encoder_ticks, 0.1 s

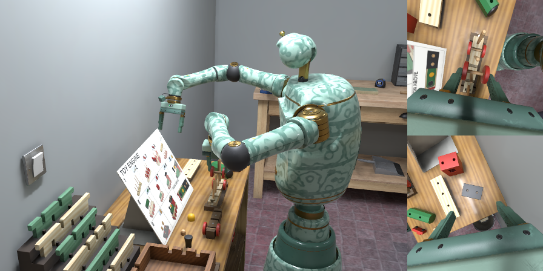R joints 110 36 -114 65 -80 78 -70, 629 -243 175, 11 32 -94, 93 -36 -1, 94. L joints 87 38 -85 121 -124 97 -47, 392 88 132, -3 -21 -98, -99 15 0, 55. Torso joints 314. Base. Camera 353 1618 843, 6 -93 -35, -100 -7 1
3299,2459,753,2782,1133,2933,1249,94,3042,2486,1079,3422,636,3153,1516,55,314,0,0,2048

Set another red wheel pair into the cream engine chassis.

3299,2459,753,2783,1133,2933,1249,94,3004,2483,1054,3410,602,3119,1523,45,314,0,0,2048
